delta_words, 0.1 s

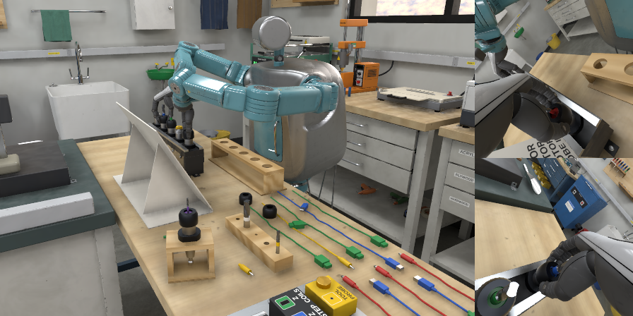R -303 376 1535, 0 100 0, -90 0 43, 32, tips 14 23 124, 24 70 125, 6 70 125. L -177 375 1313, -1 100 1, 17 1 -98, 32, tips 16 -23 124, 24 -71 125, 6 -70 125. Base. Camera 521, 0 34 94, 100 0 0

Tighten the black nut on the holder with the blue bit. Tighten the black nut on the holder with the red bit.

R down 1 away 1 cw 27 close 15t503524493i498490497m499488497 L down 2 tipnear 1 cw 27 close 16t501476493i498514496m500512496 B500500500
